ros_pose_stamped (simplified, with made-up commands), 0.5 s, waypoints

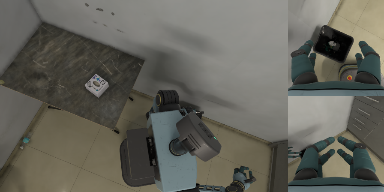R 502 -170 934, 77 36 -53, 42 -91 0, 6, tips 18 -11 131, 19 11 131, -19 11 131, -19 -11 131. L 424 249 587, 50 -1 -87, -3 -100 0, 110, tips 18 63 131, 19 -63 131, -19 -63 132, -19 63 131. Base. Camera -157 -45 2024, 13 34 -93, 99 -15 8
right_pose: {position: {x: 0.5015, y: -0.1697, z: 0.9337}, orientation: {x: -0.854, y: -0.189, z: -0.473, w: 0.105}}
right_gripper: {position: 0.0057}
right_thumb: {thumb_x: 0.0183, thumb_y: -0.0106, thumb_z: 0.1307}
right_index: {index_x: 0.0186, index_y: 0.0114, index_z: 0.1314}
right_middle: {middle_x: -0.0186, middle_y: 0.0111, middle_z: 0.1310}
right_ring: {ring_x: -0.0186, ring_y: -0.0107, ring_z: 0.1308}
left_pose: {position: {x: 0.4238, y: 0.2490, z: 0.5868}, orientation: {x: 0.966, y: -0.013, z: 0.259, w: 0.003}}
left_gripper: {position: 0.1097}
left_thumb: {thumb_x: 0.0185, thumb_y: 0.0630, thumb_z: 0.1310}
left_index: {index_x: 0.0186, index_y: -0.0629, index_z: 0.1311}
left_middle: {middle_x: -0.0186, middle_y: -0.0633, middle_z: 0.1316}
left_ring: {ring_x: -0.0186, ring_y: 0.0631, ring_z: 0.1314}
base: {forward: 0.0000, left: 0.0000, turn_left: 0.000}

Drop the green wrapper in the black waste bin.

right_pose: {position: {x: 0.5013, y: -0.1697, z: 0.9339}, orientation: {x: -0.854, y: -0.189, z: -0.473, w: 0.105}}
right_gripper: {position: 0.0054}
right_thumb: {thumb_x: 0.0183, thumb_y: -0.0105, thumb_z: 0.1308}
right_index: {index_x: 0.0186, index_y: 0.0110, index_z: 0.1313}
right_middle: {middle_x: -0.0186, middle_y: 0.0115, middle_z: 0.1313}
right_ring: {ring_x: -0.0186, ring_y: -0.0102, ring_z: 0.1306}
left_pose: {position: {x: 0.4063, y: 0.2499, z: 0.6526}, orientation: {x: 0.966, y: -0.013, z: 0.259, w: 0.004}}
left_gripper: {position: 0.1100}
left_thumb: {thumb_x: 0.0181, thumb_y: 0.0628, thumb_z: 0.1312}
left_index: {index_x: 0.0186, index_y: -0.0636, index_z: 0.1312}
left_middle: {middle_x: -0.0186, middle_y: -0.0641, middle_z: 0.1311}
left_ring: {ring_x: -0.0186, ring_y: 0.0641, ring_z: 0.1310}
base: {forward: -0.0001, left: 0.0000, turn_left: 0.000}
